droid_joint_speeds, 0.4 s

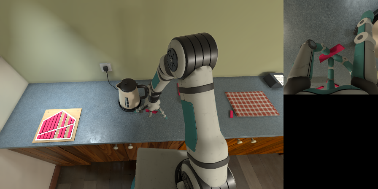R joints -19 39 119 2 21 26, 478 151 73, 1 2 -100, 99 -16 1, 17, tips 0 -17 133, 104 -34 136, 9 13 133, -9 13 133, -107 -35 134. Torso joints 868. Base. Camera 16 192 905, 59 3 -81, 6 -100 0

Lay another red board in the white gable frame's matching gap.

[-0.63, 0.01, -0.04, 0.00, 0.04, -0.82, 0.91, 0.000, 0.000, 0.000, 0.000, 0.000, 0.000, 0.000, 0.000, 0.000, 0.000, 0.000, 0.000, 0.000, 0.000, 0.000, 0.000, 0.000, 0.000, 0.000]
